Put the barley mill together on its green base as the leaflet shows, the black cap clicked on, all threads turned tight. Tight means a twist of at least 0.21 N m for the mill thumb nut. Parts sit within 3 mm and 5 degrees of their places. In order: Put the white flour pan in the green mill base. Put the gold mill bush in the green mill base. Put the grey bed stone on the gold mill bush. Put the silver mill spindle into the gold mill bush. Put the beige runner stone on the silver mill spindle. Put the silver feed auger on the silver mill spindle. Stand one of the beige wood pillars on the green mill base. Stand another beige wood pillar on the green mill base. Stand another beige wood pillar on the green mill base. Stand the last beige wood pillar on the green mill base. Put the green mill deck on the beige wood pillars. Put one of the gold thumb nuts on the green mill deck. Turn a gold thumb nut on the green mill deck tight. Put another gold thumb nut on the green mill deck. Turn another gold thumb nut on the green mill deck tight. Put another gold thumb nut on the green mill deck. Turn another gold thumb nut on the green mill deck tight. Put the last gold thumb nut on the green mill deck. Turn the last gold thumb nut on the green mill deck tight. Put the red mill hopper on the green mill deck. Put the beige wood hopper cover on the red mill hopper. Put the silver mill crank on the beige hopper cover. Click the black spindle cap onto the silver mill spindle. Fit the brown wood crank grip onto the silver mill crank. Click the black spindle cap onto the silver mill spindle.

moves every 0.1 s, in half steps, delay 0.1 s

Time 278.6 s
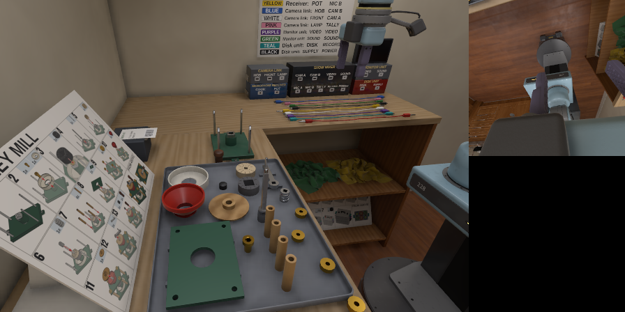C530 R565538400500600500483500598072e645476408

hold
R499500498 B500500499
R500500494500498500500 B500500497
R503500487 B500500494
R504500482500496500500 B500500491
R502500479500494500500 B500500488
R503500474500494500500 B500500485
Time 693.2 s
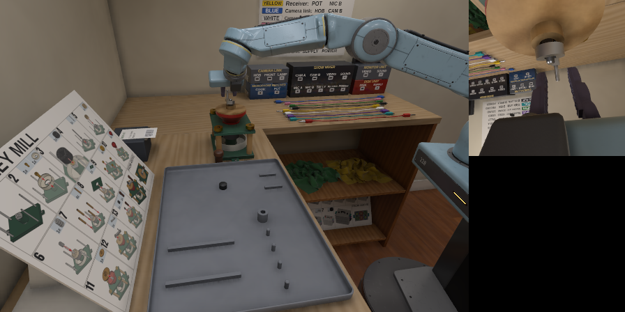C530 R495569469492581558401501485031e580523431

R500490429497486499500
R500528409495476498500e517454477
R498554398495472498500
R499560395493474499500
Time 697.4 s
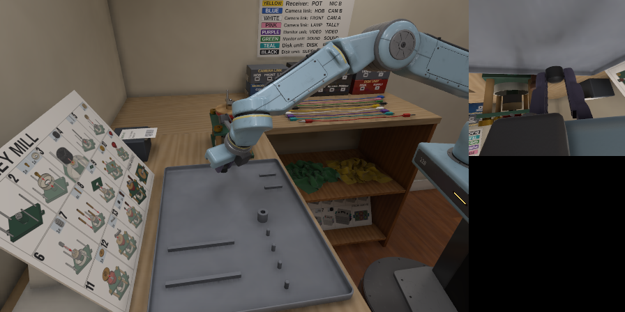C530 R492599408469588537424500435021e580522410

R505432596499484498500
R504430598500484500500
R503430601500484500500
R506428602500484500500
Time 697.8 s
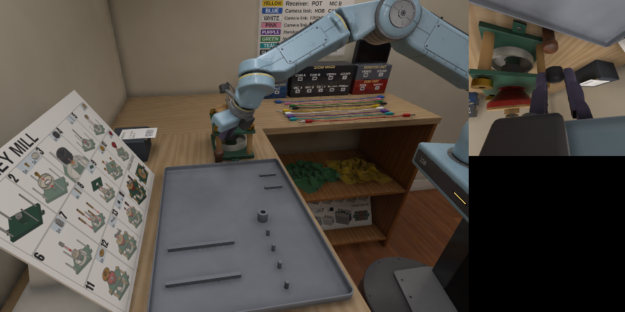C530 R493585428465588533432500426021e585510426

R505432600500484500500
R504432598500484500500
R504436594500486500500
R503456580500488500500
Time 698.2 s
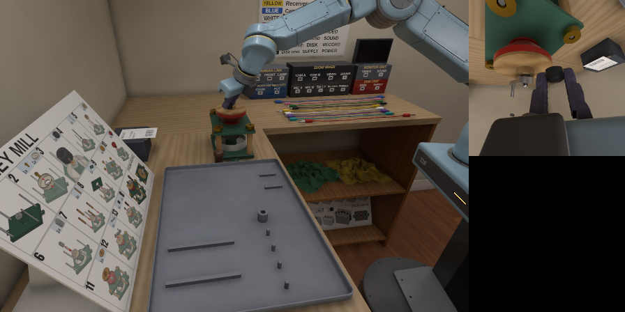C530 R494569450461588528442501419021e592503440

R502480561500490500500
R501506534
R500520512
R501518502
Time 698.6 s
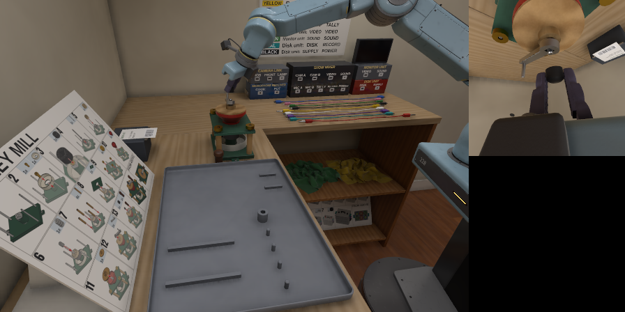C530 R494564463460588525448500415021e595503449

R500508500
hold
hold
R500506500
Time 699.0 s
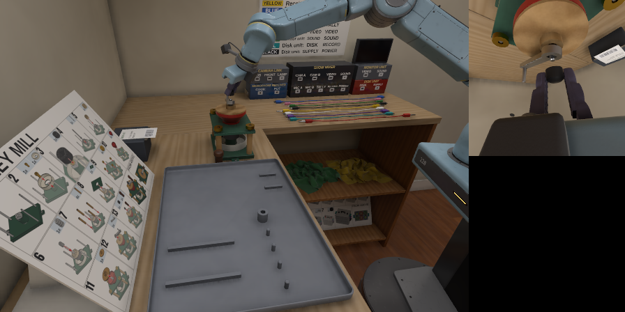C530 R495566464460588525448501415021e595503449

R501510502497500499500
R500514500497506499500
R502514499500512500500
R501512497502516499500
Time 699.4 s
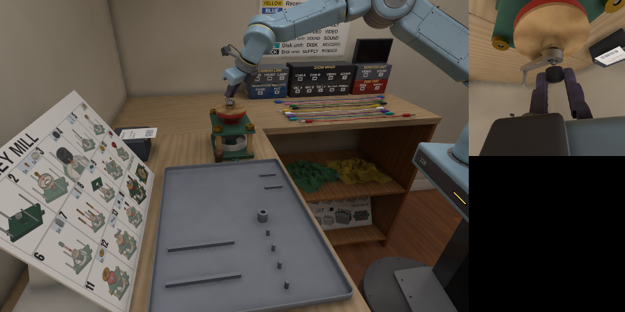C530 R495568464460588525446500416021e594504449

R502506499500516500500
R502506499500516500500
R502506499500514500500
hold
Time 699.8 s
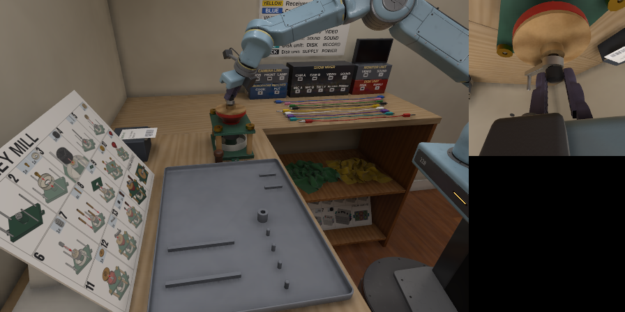C530 R495570463464588530437500423021e592505446

hold
hold
R500500500500502500492
hold
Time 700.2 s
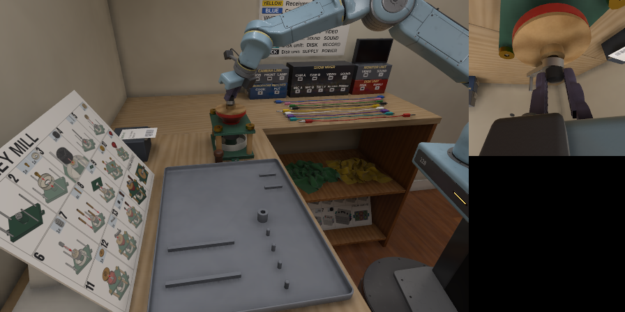C530 R495571463465588531434500425021e592505445

hold
hold
R500502500
R500504500
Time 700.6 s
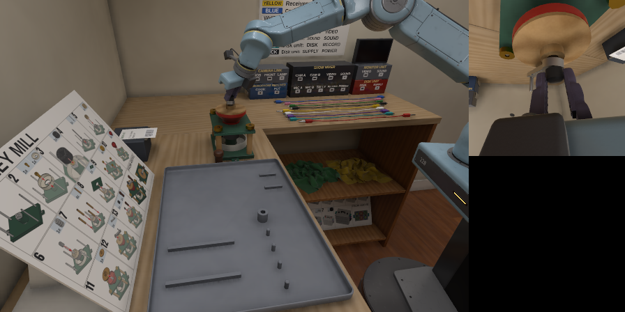C530 R495571463465588531434500425021e592505445

R500508500
R501512502502500499500
R501514502
R500514500
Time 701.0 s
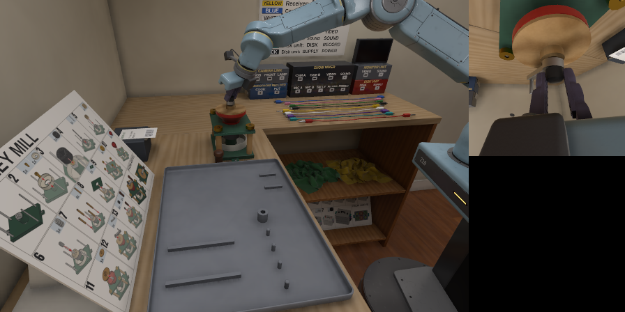C530 R495571463465588531434500425021e592506445

R500514500
R500516500
R501518502
hold
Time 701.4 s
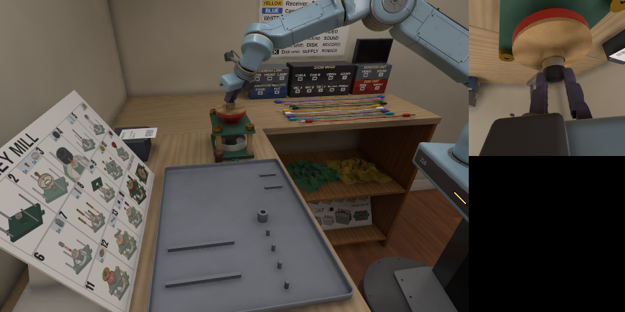C530 R495572463464588532434500425021e592505445

hold
hold
R499512503
R499508503
R499502503
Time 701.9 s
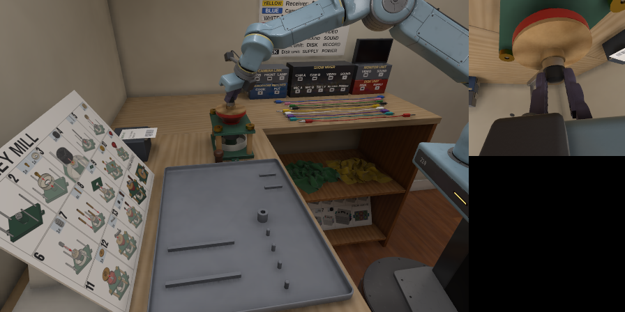C530 R495572463464588532434500425021e592505445

R501496502
R500492500
R500488500
hold
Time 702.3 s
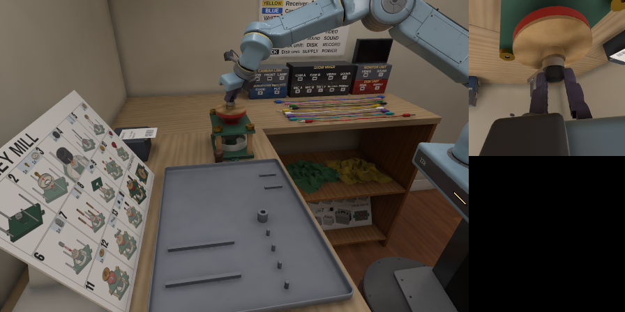C530 R495572463465588532434501425021e592506445

hold
hold
R500498500
R502504499
R501506497
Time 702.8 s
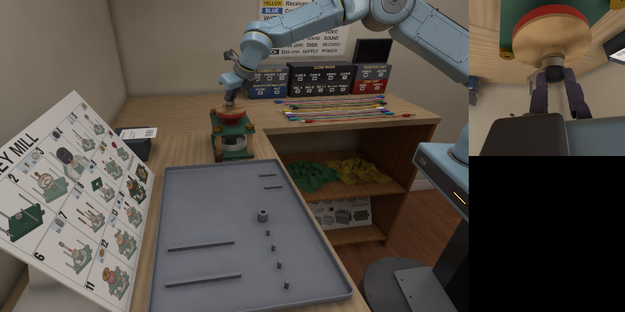C530 R495571463465588532434501425021e592506445

R501508497
hold
hold
hold
R502504499500500500510
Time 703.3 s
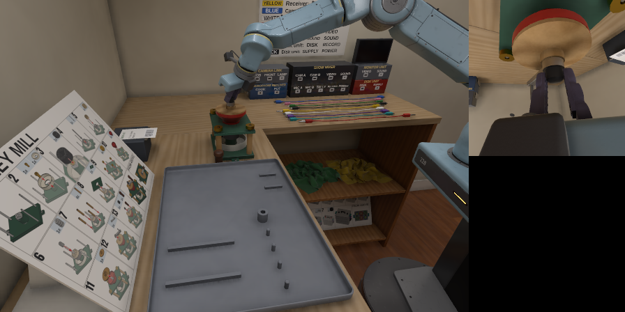C530 R495572463465588532434501425021e592506444

hold
hold
hold
hold
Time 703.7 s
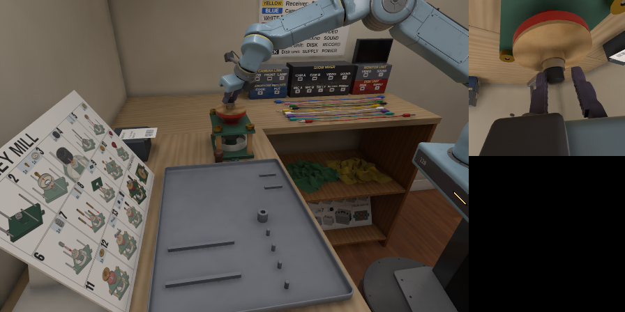C530 R495572463465588532434501425031e592505444

hold
R501496502e503500510
R502490503
R502480503
R500470496500500500514
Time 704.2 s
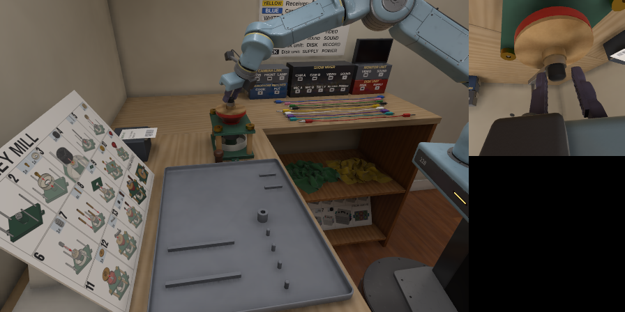C530 R496571464465588532434501425031e592505446

R497460483501504502500
R498460467505510504500
R495498441508522507500
R495544421510532510500
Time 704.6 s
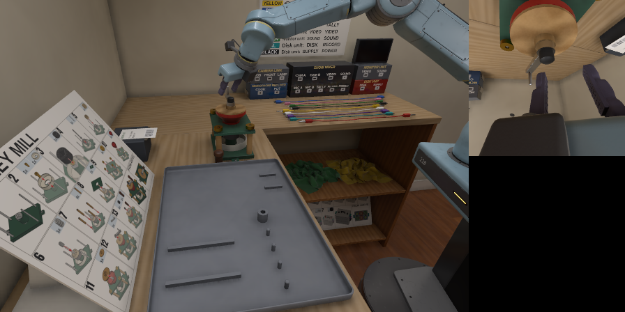C530 R495563459465586536429500429045e593502442

R493570408513536511500
R495572409515534510500
R495572409516534507500
R496572411516534507500
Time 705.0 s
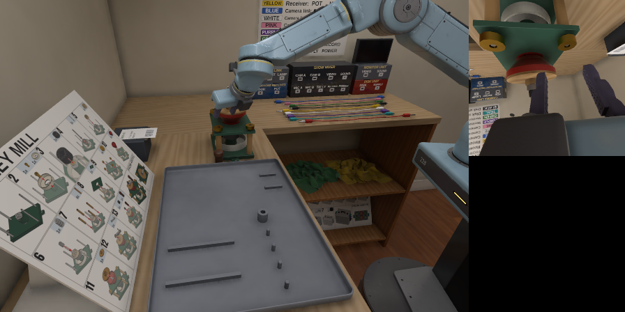C530 R494578440470580552414500450045e587507424

R496568422515530506500
R497558445512522505500
R499548469505512502500
R499534487
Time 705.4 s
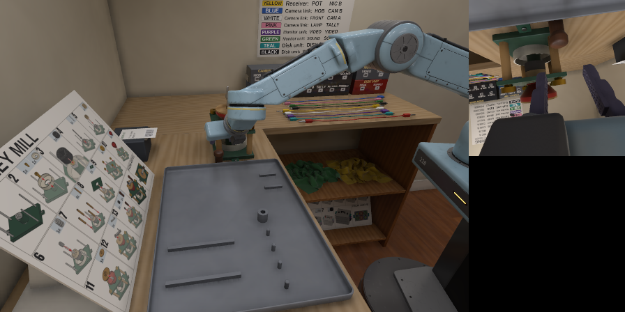C530 R493591425478573564405500468045e580523406

R501518497500500500500
hold
hold
hold
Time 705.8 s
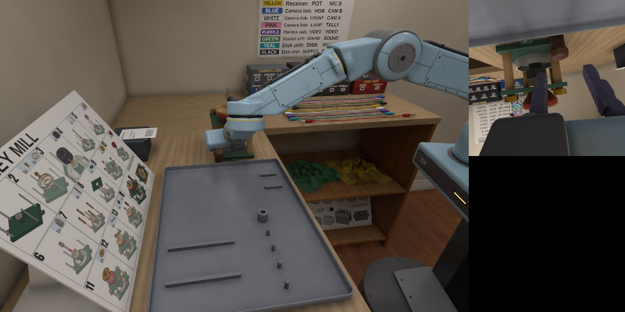C530 R493595424479573565405500468045e579527404

R498508508
R493518516
R488528525
R489532529
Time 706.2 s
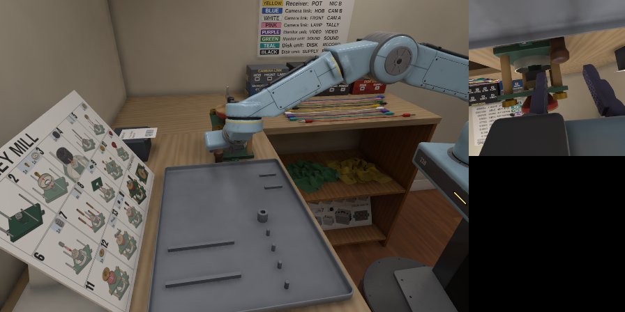C530 R492597426479573565405501468045e578529405

R489532529
R488528525
R489522517
R491514512
